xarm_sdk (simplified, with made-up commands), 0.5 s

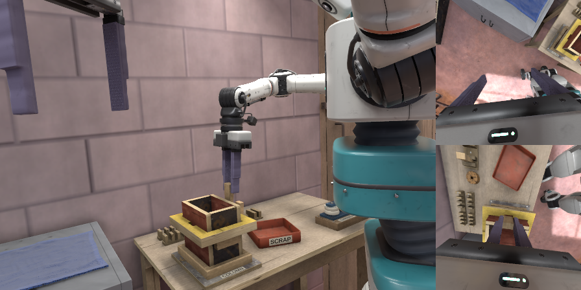R 416 -104 202, 5 6 -100, -81 59 0, 28. L 416 405 450, 0 0 -100, 0 -100 0, 128. Base. Camera 127 675 431, 38 -92 -12, -92 -37 -6
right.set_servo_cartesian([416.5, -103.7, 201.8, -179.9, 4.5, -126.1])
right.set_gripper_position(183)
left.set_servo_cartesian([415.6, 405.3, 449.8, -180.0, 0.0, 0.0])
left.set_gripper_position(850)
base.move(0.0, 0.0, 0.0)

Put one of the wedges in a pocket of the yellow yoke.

right.set_servo_cartesian([416.8, -99.1, 196.7, -180.0, 4.7, -126.1])
right.set_gripper_position(1)
left.set_servo_cartesian([415.6, 405.0, 450.0, -180.0, 0.0, 0.0])
base.move(-0.1, 0.0, 0.0)
